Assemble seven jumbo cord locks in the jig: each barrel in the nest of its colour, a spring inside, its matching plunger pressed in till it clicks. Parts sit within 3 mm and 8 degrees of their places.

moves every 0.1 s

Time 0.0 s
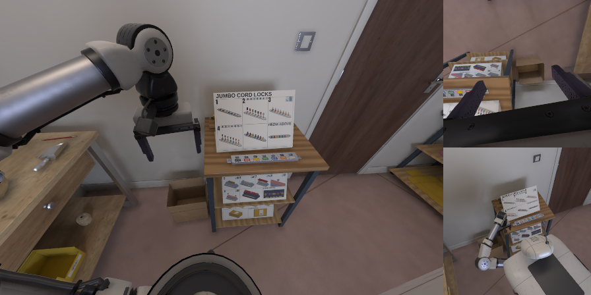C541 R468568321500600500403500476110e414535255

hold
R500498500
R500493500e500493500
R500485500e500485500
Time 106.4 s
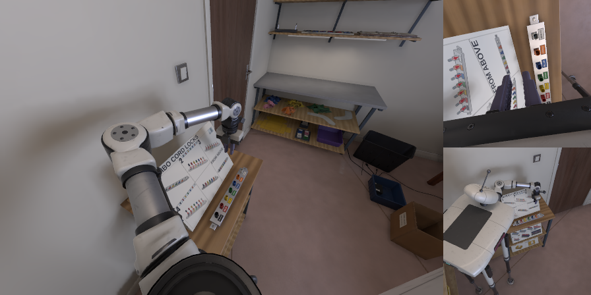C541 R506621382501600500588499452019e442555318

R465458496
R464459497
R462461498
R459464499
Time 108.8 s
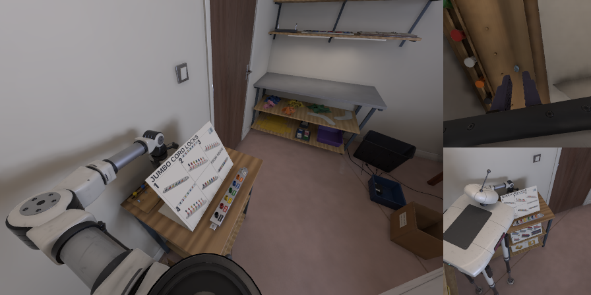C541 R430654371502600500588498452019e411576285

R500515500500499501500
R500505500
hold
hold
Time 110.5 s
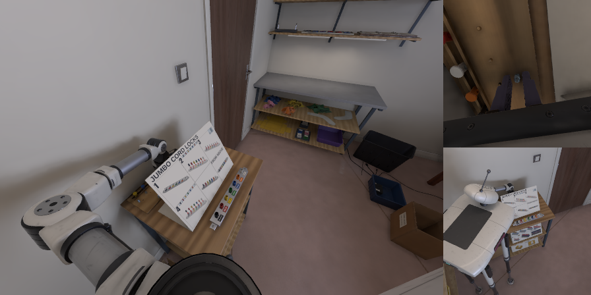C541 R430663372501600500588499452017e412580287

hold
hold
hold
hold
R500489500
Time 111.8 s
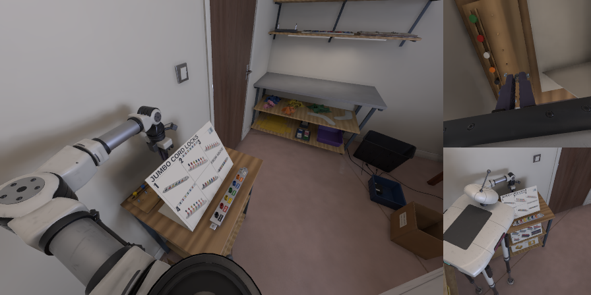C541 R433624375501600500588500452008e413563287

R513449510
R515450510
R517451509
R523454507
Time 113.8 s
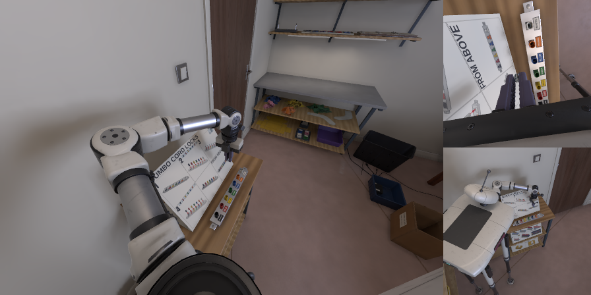C541 R509631373501600499588499452008e439557316

R531544500
R528543500
R522541500
R513535500501500501500
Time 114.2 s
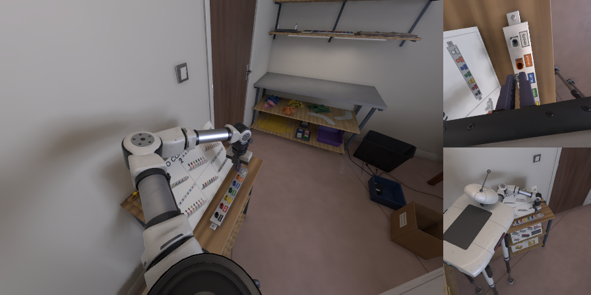C541 R520649373501600499588498452008e447566324

R507527500
R503514500
hold
R499500500
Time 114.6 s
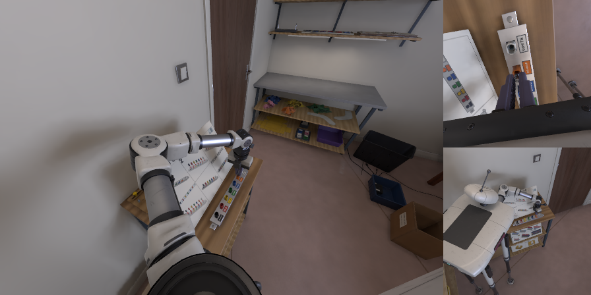C541 R521654373501600500588499452008e449570326

hold
R500500500
hold
R500500500
R500502500
R500505500
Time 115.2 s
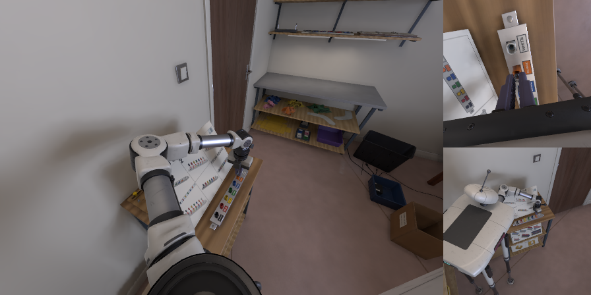C541 R521655373501600500588499452008e449570326

R500506500
R500506500
R500506499
R500504499
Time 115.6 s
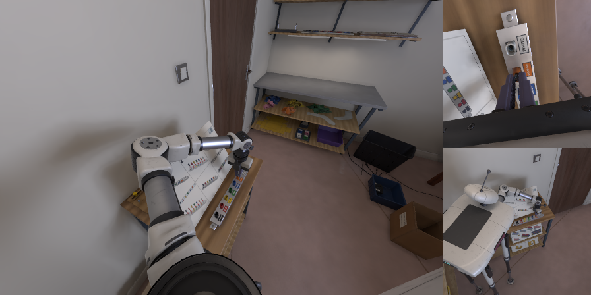C541 R521657373501600500588499452008e449571326

hold
hold
R500500500500500500511
hold
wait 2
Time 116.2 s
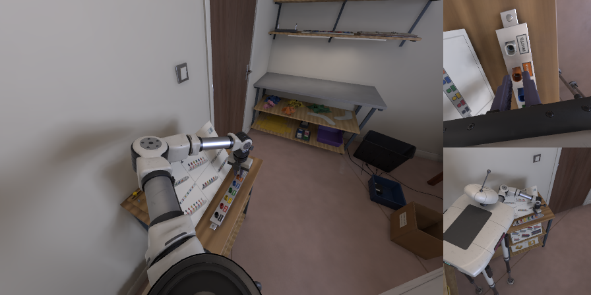C541 R521657373501600500588499452019e449571326

hold
hold
hold
R500490500
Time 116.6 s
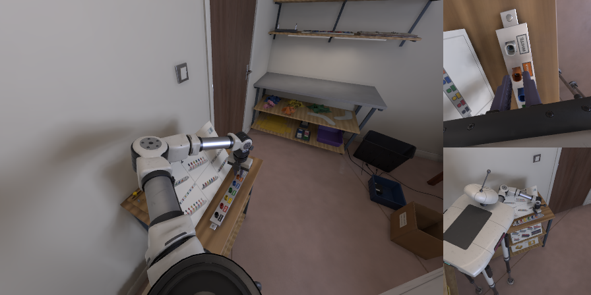C541 R521657373501600500588499452019e449571326

R498477500
R492465500
R485458499499501500500
R478455497499504499500
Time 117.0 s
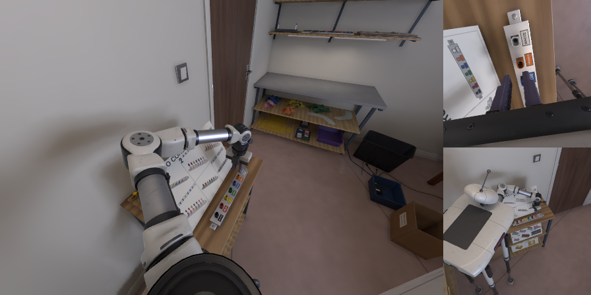C541 R518644373501600500587499452019e446564323

R472454497500507500500
R469454496500512500500
R468455496499515500500e479484478
R467456496499517500500
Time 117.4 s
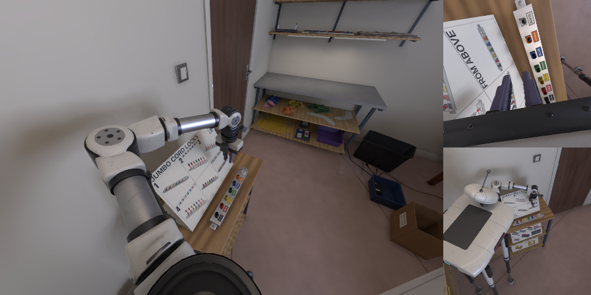C541 R505625372501600500579499438019e436555314

R467457497499517500500
R465457497500517500500
R462460498500517500500
R458464499500517500500
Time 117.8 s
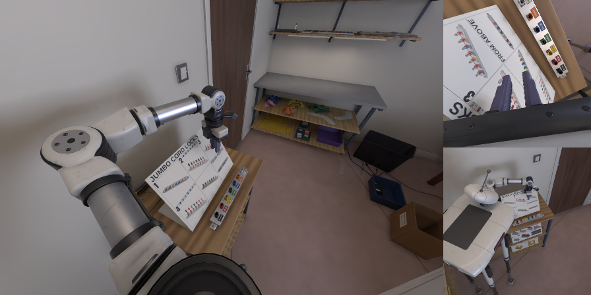C541 R490607370501600500561499421019e429549304

R456468501499517500500
R452474503499518500500
R449480504500518500500
R447488505500517500500
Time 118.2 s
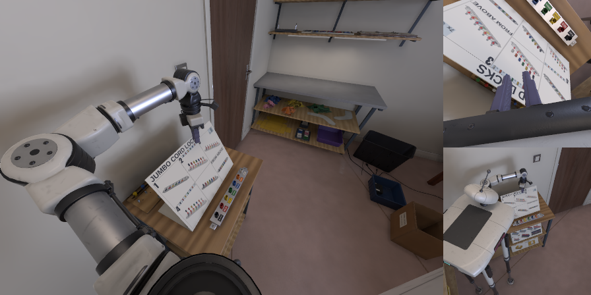C541 R470595372502600500538499408019e423548296

R446495507500517500500
R446503507500517500500
R447509506500517500500
R449518503500517500500
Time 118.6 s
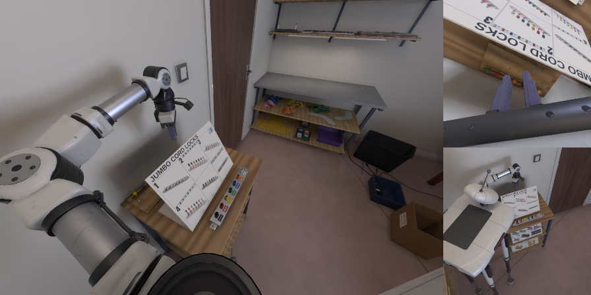C541 R447595375502600499515499401019e418553291

R452526501500518501500
R458535498500518501500
R465540495501517500500
R471545492501517500500
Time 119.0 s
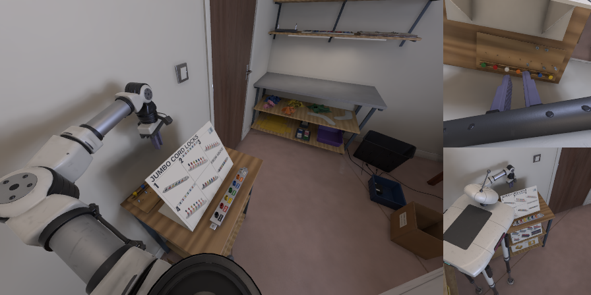C541 R429609374502600499489500401019e414561287

R475547491500517500500
R479550491500514500500
R481551492500509500500
R483551492500505501500
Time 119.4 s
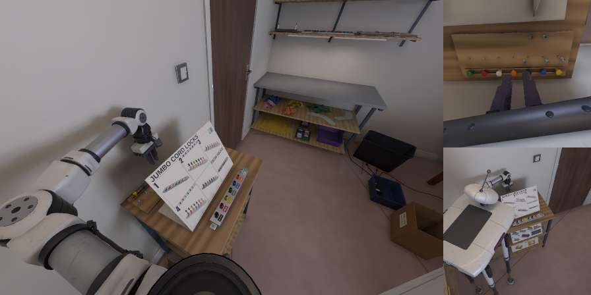C541 R420630371502600499469500405019e410572282

R485551493
R489550494
R492547496
R496539498
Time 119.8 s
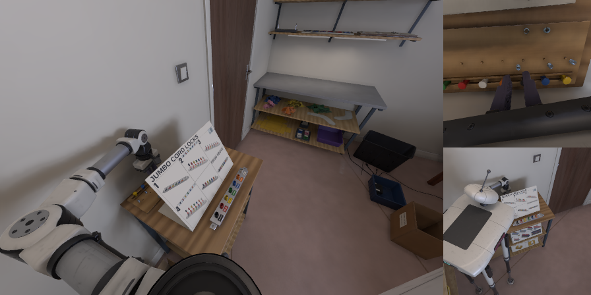C541 R416648368502600499467500405019e409582280

R499529499
R500515500
R500505500
R500500500
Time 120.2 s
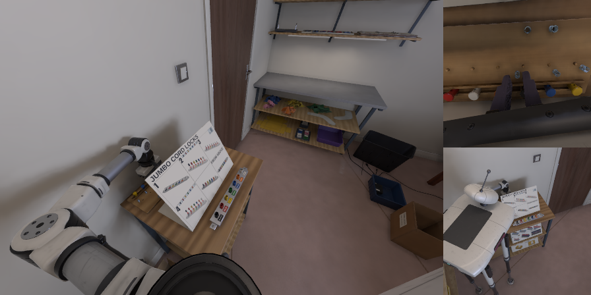C541 R415659368502600499468500405019e409586280

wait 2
R500501500
R499503500
R499507500
R500510500
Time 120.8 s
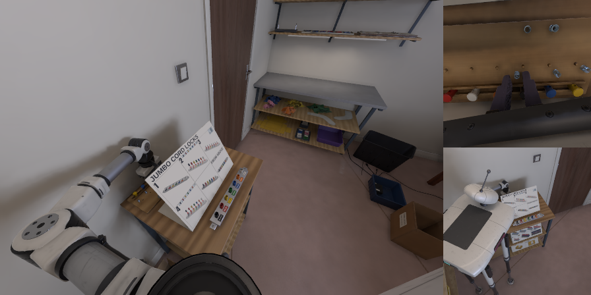C541 R415659368502600500468500405019e409587280

R500509500
R500505500
R500502500
hold
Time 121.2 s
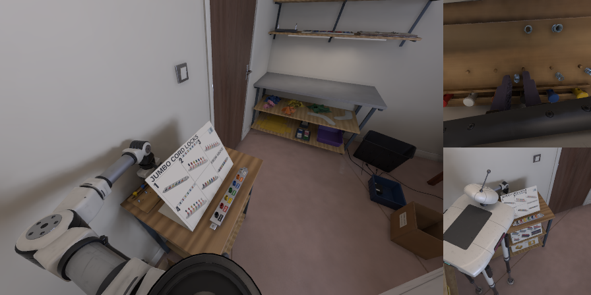C541 R415662368502600499468500405019e410588280

R500500500500500500481
hold
hold
hold
hold
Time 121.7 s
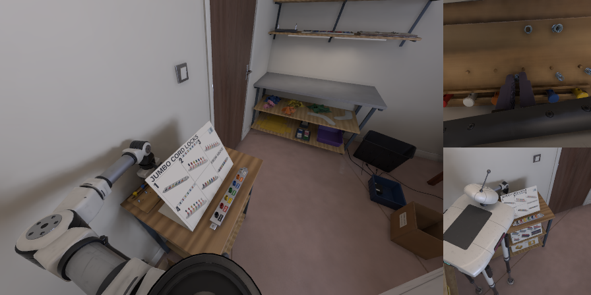C541 R415662368502600499468500405009e410588280

hold
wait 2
R500489501
R500477501
R500464500
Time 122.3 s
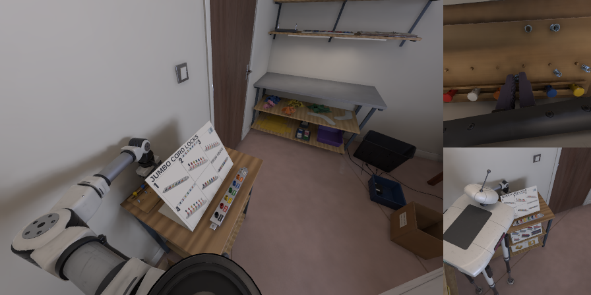C541 R415658368502600500468500405008e409586280

R502456500
R505449502
R509447503500500499500e500478500
R512447503
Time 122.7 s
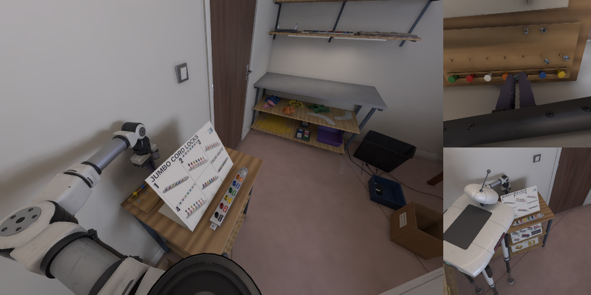C541 R416640369501600500468500405008e409576279

R515448504
R518448506
R520448506
R522450505500497500500
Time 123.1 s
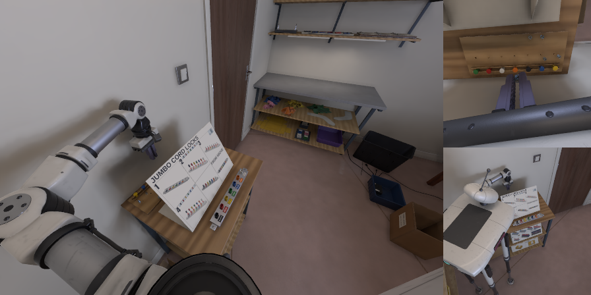C541 R423620370502600500468500405008e411567282

R525452505500494500500
R531456503500491500500
R536461500499489499500
R543469497499487499500
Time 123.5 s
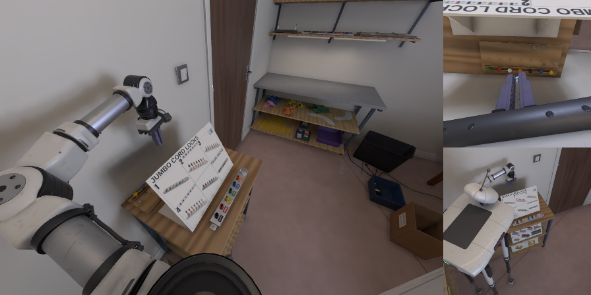C541 R436598372502600500479500402008e415556286

R548478494500487500500
R553490491500487500500
R554499490500487500500
R553509491500487500500
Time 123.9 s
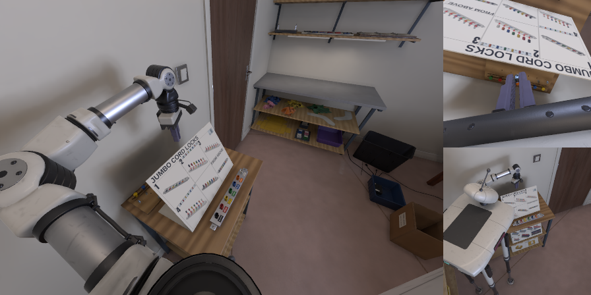C541 R457593368501600500499500400008e418551289

R551517492500487499500
R548526493499487499500
R546531495499487499500
R543536497500486500500
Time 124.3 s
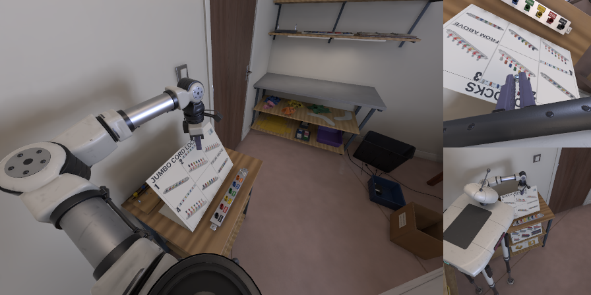C541 R478603365502600499518499402008e421552296

R539539498500486500500
R537542498500487500500
R535543499501487500500
R534544500501487500500
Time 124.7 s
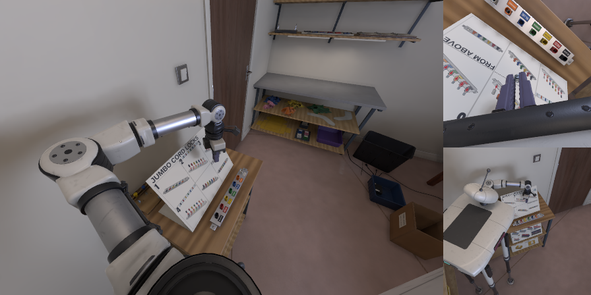C541 R493618364502600499535498406008e427556305

R534544500500488500500
R533544500500490500500
R532545500501492500500
R528544499
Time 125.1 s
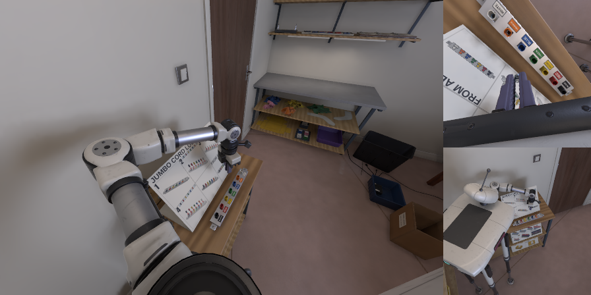C541 R508639363502600499551499414008e434564314

R523542499
R514536500
R507528500
R502515500
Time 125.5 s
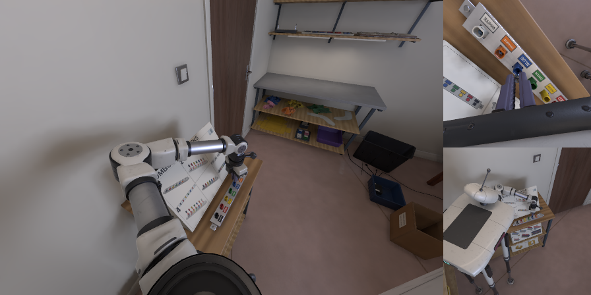C541 R515654363502600500552499414008e439572320

hold
R500500500
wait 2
R500501500
R500503500
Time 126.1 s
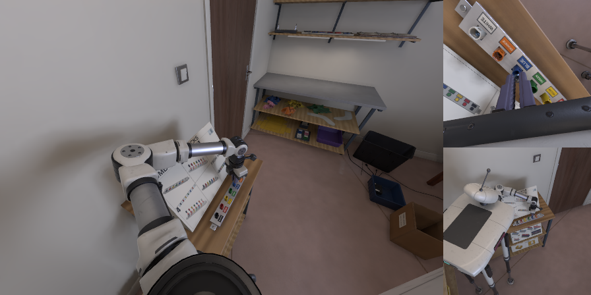C541 R516656363502600500551499414008e439573320

R500505500
R501506500
R501506500
R500505500
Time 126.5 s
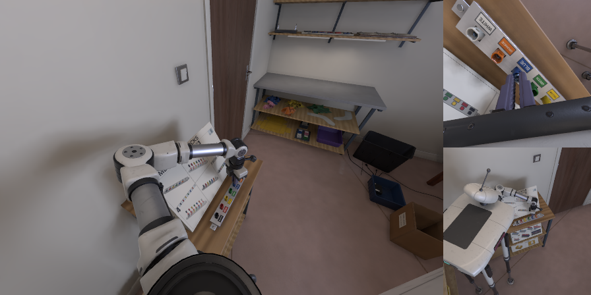C541 R516658363502600500551499414008e440574320

hold
hold
R500500500
hold
R500500500500500500511
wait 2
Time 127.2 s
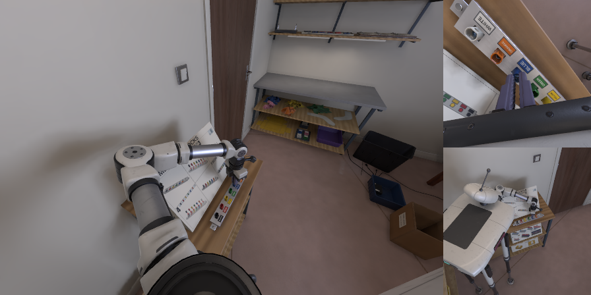C541 R516659363502600500551499414008e440575320

hold
hold
hold
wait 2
R500490500
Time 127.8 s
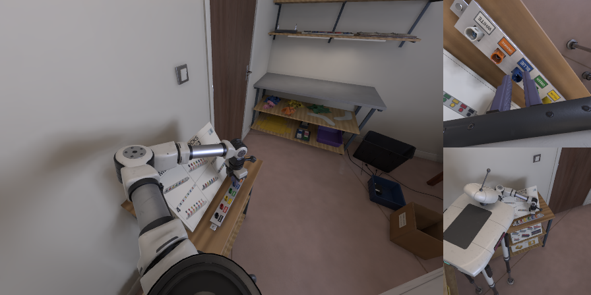C541 R516659363502600500551499414019e440575320

R499479500
R495468499
R490461499500499500500
R485456498499496500500
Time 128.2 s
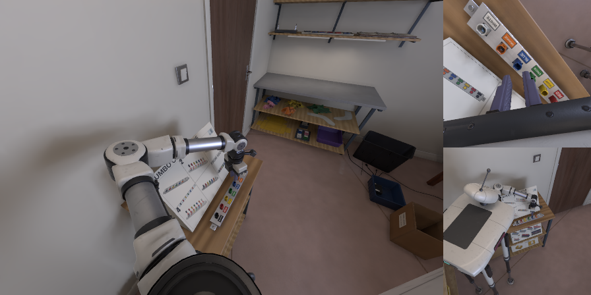C541 R513646363502600500552499415019e437568318

R481454497499492500500
R478454497499487501500
R477455497499483501500
R477455497499482501500
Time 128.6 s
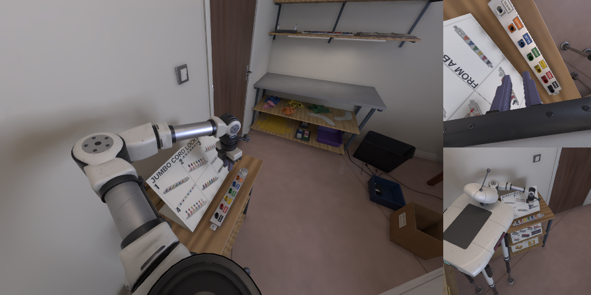C541 R505627362501600499566499425019e432557310

R476455496498482501500
R475455496498481501500
R474457497498481501500e492481481
R471460499498482501500e489495484
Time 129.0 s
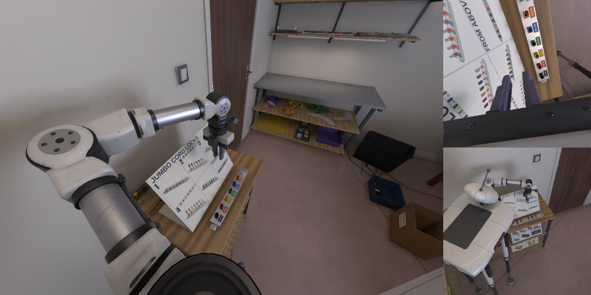C541 R494608361500600498584499446019e428547302

R467462500498482501500e489498484
R462467502498481501500
R458471503498481501500
R455477505498481501500
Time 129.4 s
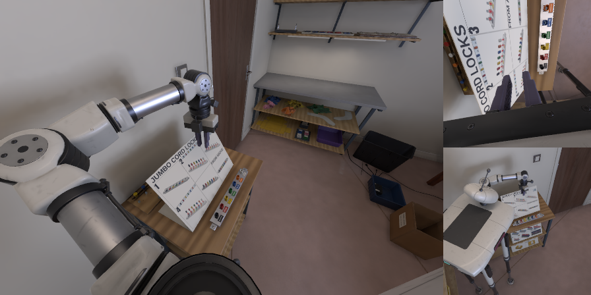C541 R478593361500600495596499471019e424544294

R453482507498482500500
R452489509498482500500
R451495510499482501500
R450501509499481501500
